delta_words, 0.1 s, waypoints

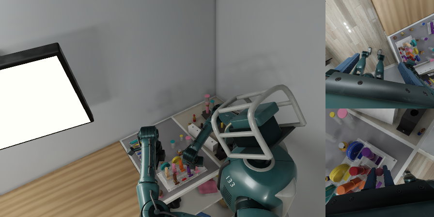R 34 1184 957, 12 89 44, 96 0 -27, 19. L -137 867 689, 0 100 0, 18 0 98, 110. Base. Camera 1253, -8 62 78, 99 13 0

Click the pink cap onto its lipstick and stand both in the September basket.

R down 4 tipaway 0 close 4 L right 0 B500500500
